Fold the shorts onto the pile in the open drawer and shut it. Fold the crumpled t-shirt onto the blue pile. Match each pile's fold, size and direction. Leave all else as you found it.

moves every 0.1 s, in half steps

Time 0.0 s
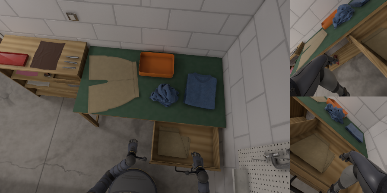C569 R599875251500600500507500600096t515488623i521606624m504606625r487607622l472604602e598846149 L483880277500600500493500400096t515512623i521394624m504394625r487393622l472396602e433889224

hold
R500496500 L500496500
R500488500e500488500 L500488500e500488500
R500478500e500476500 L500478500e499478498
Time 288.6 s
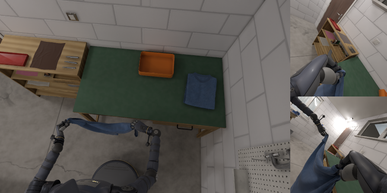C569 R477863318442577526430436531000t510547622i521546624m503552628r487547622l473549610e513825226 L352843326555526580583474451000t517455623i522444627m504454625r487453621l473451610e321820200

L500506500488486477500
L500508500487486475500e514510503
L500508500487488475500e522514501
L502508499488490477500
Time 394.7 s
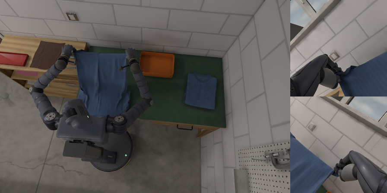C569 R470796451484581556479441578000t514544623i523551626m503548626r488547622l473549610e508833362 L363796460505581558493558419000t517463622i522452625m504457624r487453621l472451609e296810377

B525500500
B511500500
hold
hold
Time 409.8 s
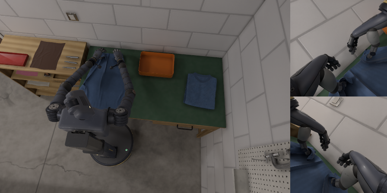C569 R430877505477577560472436572051t515514624i521579625m504580625r487580621l473582609e473846384 L401877507531577556463564433050t515486624i521420625m504420625r487421622l472419609e337839397

R500476493 L497476495
R503462489 L496462489
R507450484 L492450484
R510440478498500501500 L488438479498500501500
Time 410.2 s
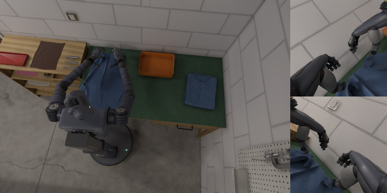C569 R431868502477577560472436572050t515514624i521579625m504580625r487580621l473582609e472850381 L399868504531577556463564433050t515486624i521420625m504420625r487421622l472419609e330837398

R513434471495502499500 L486432473497500502500e440452508
R516434465486506497500e509510488 L483434468489496504500
R520438463481508495500e527496498 L479438466481492507500
R525442460479510496500e545484505 L477442462479490508500
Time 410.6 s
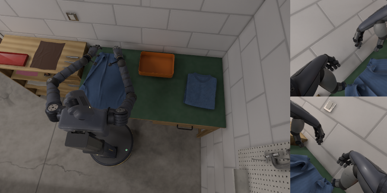C569 R434856495481582554474443578050t515514624i521579625m504580625r487580621l473582609e475852378 L396855498527582551464558427050t515486624i521420625m504420625r487421622l472418609e317824400

R525444457479510496500e553476510 L475446459479492508500
R526448454478508495500e545476508 L473450458479492508500
R528452453478508495500e532478506 L470452457479492508500
R531456451479508496500 L466456455480492510500
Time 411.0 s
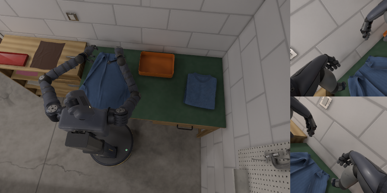C569 R441843483488591540479459589050t515514624i521579625m504580625r487580621l473582609e484847380 L388843487517591538466541415050t515486624i521420625m504420625r487421622l472418609e308811399

R535460449481508495500 L466458455482492509500
R536464448481506495500 L467462452481494507500
R536466448481506495500 L465466453483494506500
R538470447482508497500 L462470453484492508500
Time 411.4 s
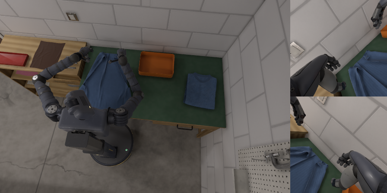C569 R450836471493596527483472595050t515514624i521579625m504580625r487580621l473582609e490844380 L380836476510596526470528409050t515486624i521420625m504420625r487421622l472418609e301803396

R539474444482506497500 L461474451484492508500
R541478445482506497500 L461476451483494506500
R541482445484506496500 L461480451484494505500e470470478
R537486450485506495500 L465486453487494506500e473476479
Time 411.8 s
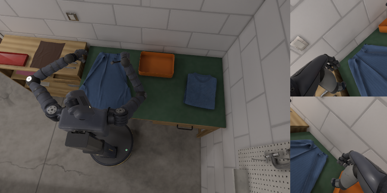C569 R459831458497599515488484598050t515514624i521579625m504580625r487580621l473582609e496842379 L371831464505599515474516405050t515486624i521420625m504420625r487421622l472418609e295798392

R533490457486506497500 L469490460487496506500
R524494467490504499500 L476494472490496503500
R517496478493502500500 L484496481495498503500
R508498490 L492498491497500502500
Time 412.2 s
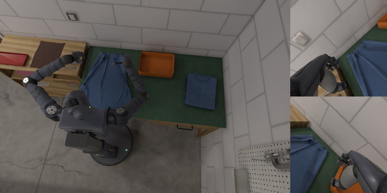C569 R464830452498600509490491599050t515514624i521579625m504580625r487580621l473582609e500841377 L367830459502600510475510404050t515486624i521420625m504420625r487421622l472418609e291796388

R502500496
hold
hold
hold
hold
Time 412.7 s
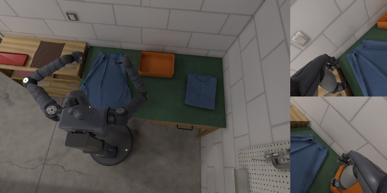C569 R464830451498600509490491599050t515514624i521579625m504580625r487580621l473582609e500841377 L367830458502600509475509404050t515486624i521420625m504420625r487421622l472418609e291795388

B497500500
B489500500
B476500500
B464500500
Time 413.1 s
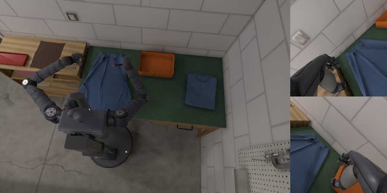C569 R463831445498600508490492599050t515514624i521579625m504580625r487580621l473582609e500840372 L366831453502600508475508404050t515486624i521420625m504420625r487421622l472418609e291795383

R500492488502500499500 B454500500
B446500500
B440500500
R500500500 B438500500
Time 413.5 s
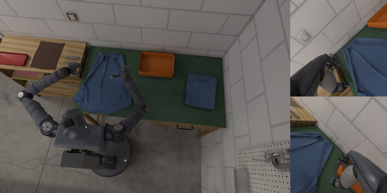C569 R462830420499600509490491599050t515514624i521579625m504580625r487580621l473582609e498840349 L364830427502600509475509404050t515486624i521420625m504420625r487421622l472418609e289795360

B438500500
B440500500
B446500500
B454500500
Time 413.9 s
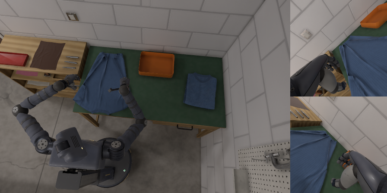C569 R460829394499600509490491599050t515514624i521579625m504580625r487580621l473582609e496840323 L362829401502600509475509404050t515486624i521420625m504420625r487421622l472418609e287795334

B463500500
B475500500
B487500500
hold
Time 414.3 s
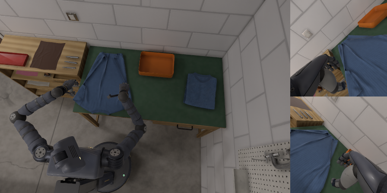C569 R459830384499600509490491599050t515514624i521579625m504580625r487580621l473582609e495840311 L362829391502600509475509404050t515486624i521420625m504420625r487421622l472418609e286795322

hold
hold
hold
hold
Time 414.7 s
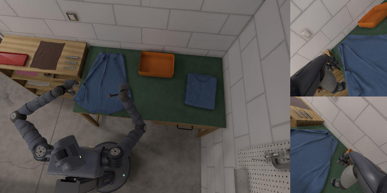C569 R459830385499600509490491599050t515514624i521579625m504580625r487580621l473582609e495840311 L362830392502600509475509404050t515486624i521420625m504420625r487421622l472418609e286795322

hold
hold
Rt500499500i500501500r500501500l500501500 Lt500499500i500501500r500501500l500501500
R503500501500496500500 L498502501t500495500i500502500m500501500r500504500l500504500
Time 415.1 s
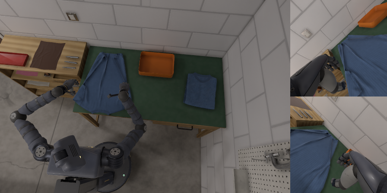C569 R459830385499600509490491599051t515514624i521580625m504580625r487580621l473582609e495840311 L362830392502600509475509404050t515485624i521421625m504420625r487421622l472419609e286795322

R504502500500490500500 L496504500t501481497i500509499m500505499
R506506499499484498500 L493508500498500501500t500497500i500501500m500501500
R509508499497478499500 L491512501t501483496i500510499m500506499
R511512503497474499500 L489518502497498499500t499508501i500499501m500501501
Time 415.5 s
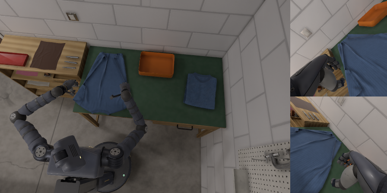C569 R460831385498600508478492597052t515513624i521580625m504580625r487580621l473583609e497840310 L360832392502600508475508404036t515475623i521426625m504423625r487424622l472422609e286796321

R511516503499472498500 L488522503496498500500
R510518501499470498500 L488524503
R512522500497470499500 L489524504498498501500i500498500
R513524502497470499500 L489528504
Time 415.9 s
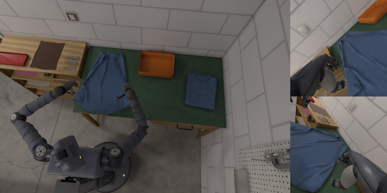C569 R463836386498600505454494589052t515513624i521580625m504580625r487580621l473583609e500840308 L357838393501600505477506403042t514481624i521425626m504424625r487424622l472422609e285798321

R511526503496470498500 L490530503497498499500
R508530502498470497500 L490530503496498500500
R508532502499470498500 L492532502
R508532502497470499500 L492534502498500501500
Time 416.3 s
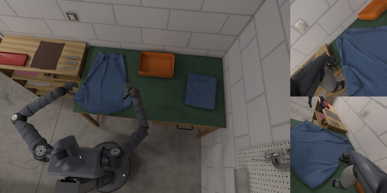C569 R465842386499600503437497578052t515513624i521580625m504580625r487580621l473583609e502840306 L356844394501600503477503403042t514482624i521425625m504424625r487424622l472422609e285801320

R510534501497470499500 L492536502498498501500
R508536502499470498500 L493538504498498501500
R508536502499470498500 L493538504498498501500
R507536500497470499500 L494538501496498500500
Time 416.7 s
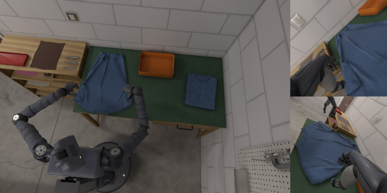C569 R467850386499600502421498561052t515513624i521580625m504580625r487580621l473583609e502840306 L354852394500600502479502402042t514482624i521425625m504424625r487424622l472422609e285804320

R505538501496470498500 L495538503e504506502
R505542501499470498500 L495542503
R507544503500470500500 L495544503
R505550501500470500500 L497548502
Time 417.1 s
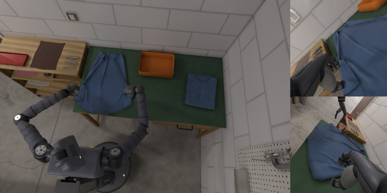C569 R469860387500600500408500538052t515513624i521580625m504580625r487580621l473583609e501840308 L353863395500600500479500402042t514482624i521425625m504424625r487424622l472422609e285806320

R505554501500470500500 L497550502
R505554501500472500500 L497548502
R504548502500476500500 L497544502
R503536501500484500500 L498534501500500500500
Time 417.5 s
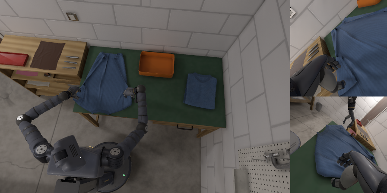C569 R469872387499600500402500519052t515513624i521580625m504580625r487580621l473583609e498840310 L352873396500600500479500402042t514482624i521425625m504424625r487424622l472422609e286811319

R502522499500490500500 L500522500
R502510499502494499500 L500510500
hold
R500500500
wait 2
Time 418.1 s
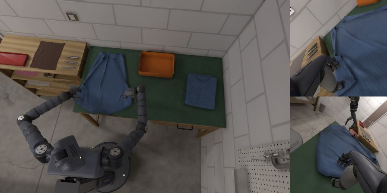C569 R470874387500600501401500516052t515513624i521580625m504580625r487580621l473583609e497840310 L352875396500600500479500402042t514482624i521425625m504424625r487424622l472422609e287812319

hold
hold
L500498500
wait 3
R500504500 L501502502
R500508500 L501506502
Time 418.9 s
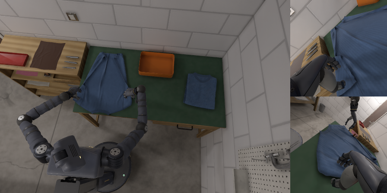C569 R470874387500600501401500516052t515513624i521580625m504580625r487580621l473583609e497840310 L352875396500600500479500402042t514482624i521425625m504424625r487424622l472422609e287812320

R499514498 L501510502
R499516498 L500514500
R499520498 L501518502
R498524497499500498500 L501520502
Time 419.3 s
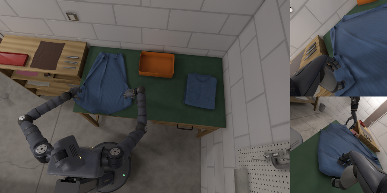C569 R469878387500600500401500516052t515513624i521580625m504580625r487580621l473583609e497841310 L352879397500600500479500402042t514482624i521425625m504424625r487424622l472422609e287814320

R498526497 L503520501
R499524498 L503518501
R499520498 L501516502e506500506
R499518498 L501516502
